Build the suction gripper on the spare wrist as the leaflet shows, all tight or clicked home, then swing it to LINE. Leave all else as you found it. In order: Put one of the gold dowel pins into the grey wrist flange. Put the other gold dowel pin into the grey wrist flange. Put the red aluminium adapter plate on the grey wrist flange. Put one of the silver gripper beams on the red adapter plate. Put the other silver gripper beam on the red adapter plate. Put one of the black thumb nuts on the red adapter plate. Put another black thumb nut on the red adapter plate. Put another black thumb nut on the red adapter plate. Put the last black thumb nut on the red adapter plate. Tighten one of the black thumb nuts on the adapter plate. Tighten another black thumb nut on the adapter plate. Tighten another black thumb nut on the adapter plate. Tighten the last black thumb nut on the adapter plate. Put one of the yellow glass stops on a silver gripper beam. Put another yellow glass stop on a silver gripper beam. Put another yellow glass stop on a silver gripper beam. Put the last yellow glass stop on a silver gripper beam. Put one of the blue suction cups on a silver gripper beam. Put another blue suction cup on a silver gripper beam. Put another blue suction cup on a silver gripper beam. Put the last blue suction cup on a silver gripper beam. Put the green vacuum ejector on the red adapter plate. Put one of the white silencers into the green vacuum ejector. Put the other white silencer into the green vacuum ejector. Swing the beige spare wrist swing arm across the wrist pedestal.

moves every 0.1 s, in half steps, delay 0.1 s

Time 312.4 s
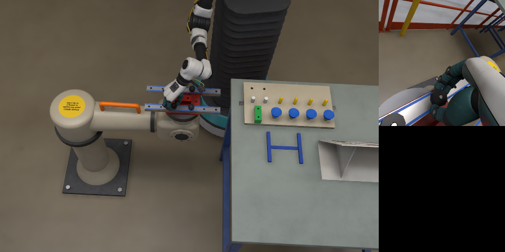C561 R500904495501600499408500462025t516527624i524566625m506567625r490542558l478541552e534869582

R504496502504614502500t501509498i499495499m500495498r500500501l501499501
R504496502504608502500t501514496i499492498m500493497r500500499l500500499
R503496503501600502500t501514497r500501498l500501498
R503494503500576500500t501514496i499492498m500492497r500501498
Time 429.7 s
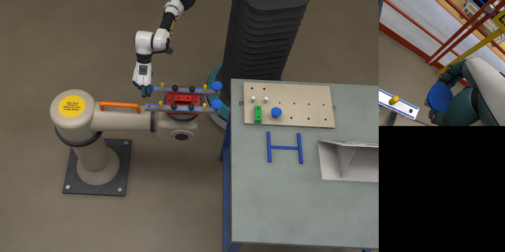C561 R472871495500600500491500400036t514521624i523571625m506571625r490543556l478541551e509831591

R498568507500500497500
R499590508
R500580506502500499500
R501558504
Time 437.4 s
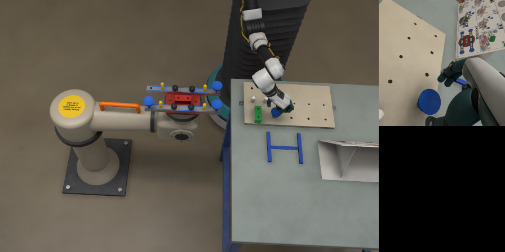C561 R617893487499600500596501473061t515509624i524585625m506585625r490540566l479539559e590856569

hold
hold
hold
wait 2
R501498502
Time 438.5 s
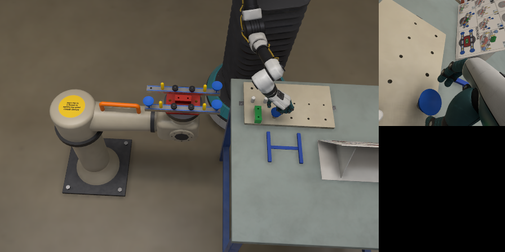C561 R617895487500600499597500474061t515509624i524585625m506585625r490540566l479539559e590857569

R500540503501500502500
R501536502t500506500i500495500m500495500
R501524502
R503512503t500506500i500495500m500495500
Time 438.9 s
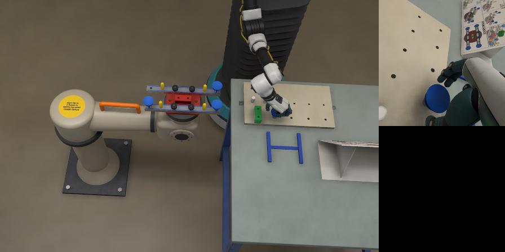C561 R617902487500600500597500474054t515513624i524581625m506581625r490540566l479539559e590857569

R503504503t500504500i500495500m500495500
Rt500504500i500495500m500495500
Ri500495500m500495500
Rt500504500i500495500m500496500
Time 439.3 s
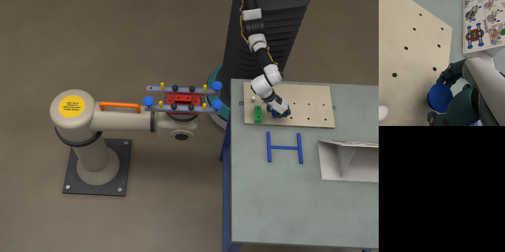C561 R617903487500600500597500474043t515517624i524575625m506576625r490540566l479539559e590857569

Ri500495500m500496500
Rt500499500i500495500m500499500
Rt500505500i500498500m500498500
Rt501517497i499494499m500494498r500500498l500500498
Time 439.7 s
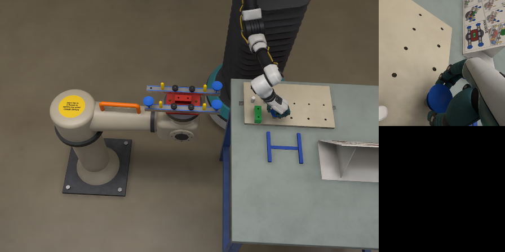C561 R617903487500600500597500474041t515517624i524572626m506574625r490540566l479539559e590857569

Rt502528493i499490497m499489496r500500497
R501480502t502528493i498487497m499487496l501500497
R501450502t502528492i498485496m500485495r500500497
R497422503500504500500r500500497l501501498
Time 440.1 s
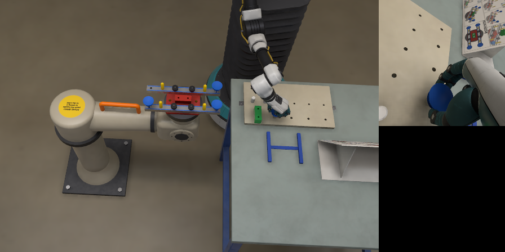C561 R617899487500600500597500474036t515521624i524572625m506573625r490540563l479540557e590857569

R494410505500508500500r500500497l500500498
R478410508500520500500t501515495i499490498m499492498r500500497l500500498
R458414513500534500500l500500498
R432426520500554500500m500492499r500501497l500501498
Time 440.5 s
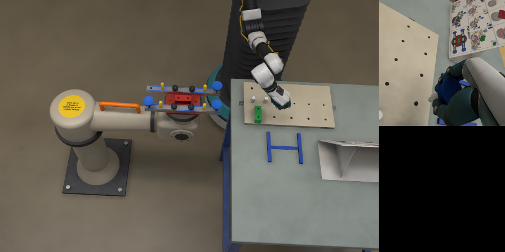C561 R613882488500600500592500461011t516536621i523562624m506562622r490540560l479540554e588858570

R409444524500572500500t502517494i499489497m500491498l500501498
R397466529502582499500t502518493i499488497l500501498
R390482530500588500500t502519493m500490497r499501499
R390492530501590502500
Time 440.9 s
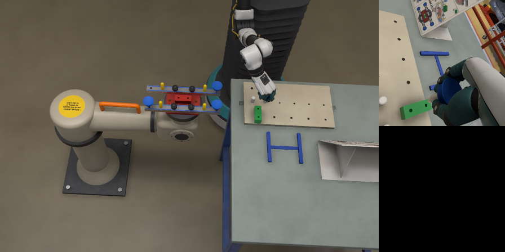C561 R593875493500600500559499420010t516536622i523561624m506561623r490541557l478541552e577866579

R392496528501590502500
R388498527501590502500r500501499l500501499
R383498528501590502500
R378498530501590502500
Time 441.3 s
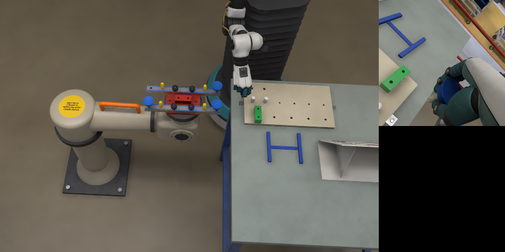C561 R570874498500600500501500400010t516535622i524561624m506560624r490542556l478542551e567871588

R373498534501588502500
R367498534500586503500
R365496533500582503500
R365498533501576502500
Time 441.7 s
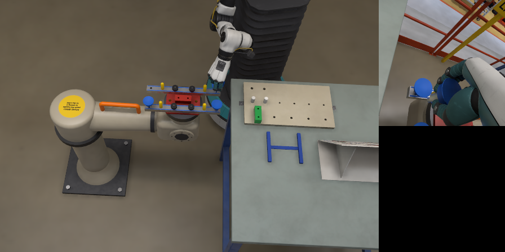C561 R544874504500600499446500416010t516535622i524561624m506560624r490542556l478542551e551869593

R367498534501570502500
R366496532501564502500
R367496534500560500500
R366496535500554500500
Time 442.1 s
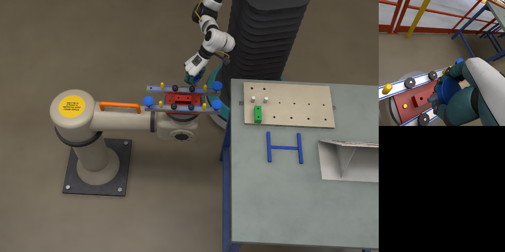C561 R517875511500600500415500448010t516535622i524561624m506560624r490542556l478542551e530860597

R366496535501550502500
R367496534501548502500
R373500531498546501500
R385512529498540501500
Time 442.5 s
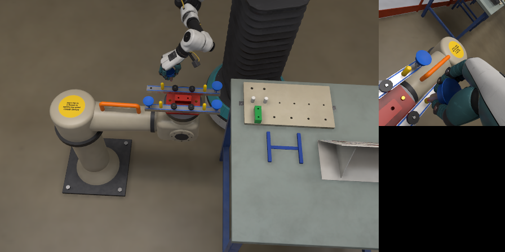C561 R491875517500600500402500479010t516535622i524561624m506560624r490542556l478542551e513845602

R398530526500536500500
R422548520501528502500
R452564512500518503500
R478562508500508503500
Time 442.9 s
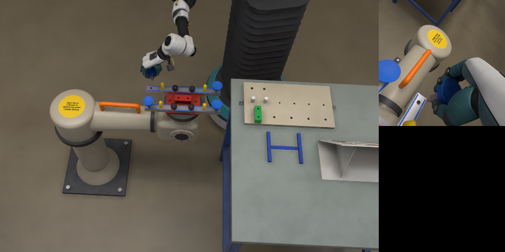C561 R473884521500600500400500499010t516535622i524561624m506560624r490542556l478542551e512844602

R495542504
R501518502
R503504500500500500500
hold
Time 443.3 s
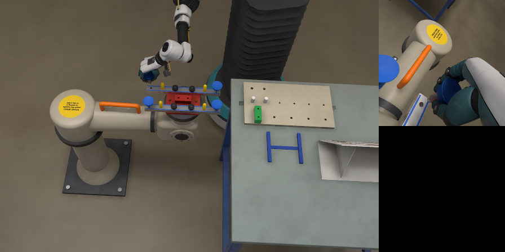C561 R472891521500600500400500500010t516535622i524561624m506560624r490542556l478542551e514847602

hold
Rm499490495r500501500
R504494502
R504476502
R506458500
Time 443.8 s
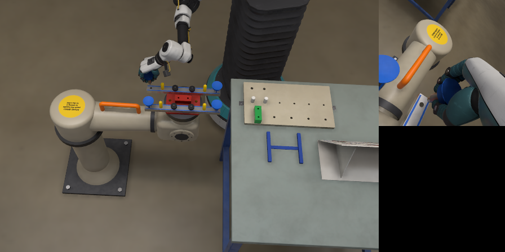C561 R472890521500600500400500500010t516535622i524561624m506560623r490543556l478542551e514846602

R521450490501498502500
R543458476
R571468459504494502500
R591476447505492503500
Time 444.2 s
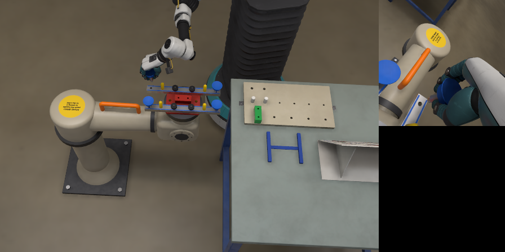C561 R477882518499600501400499499010t516535622i524561624m506560623r490543556l478542551e518848596

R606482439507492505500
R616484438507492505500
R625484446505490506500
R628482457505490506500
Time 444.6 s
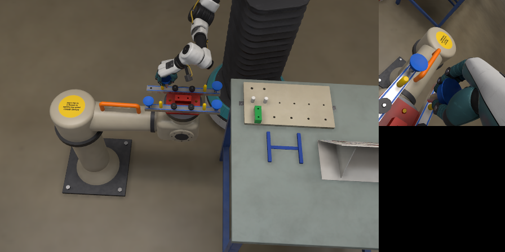C561 R499879506497600505400497493010t516535622i524561624m506560623r490543556l478542551e540857581

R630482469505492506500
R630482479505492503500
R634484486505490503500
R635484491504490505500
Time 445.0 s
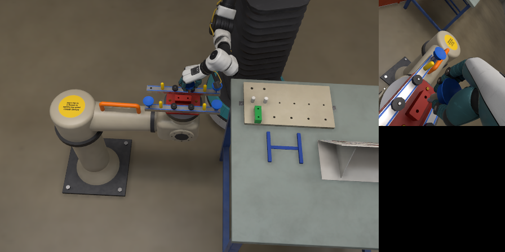C561 R524876500493599508401494487010t516535622i524561624m506560623r490543556l478542551e562860573

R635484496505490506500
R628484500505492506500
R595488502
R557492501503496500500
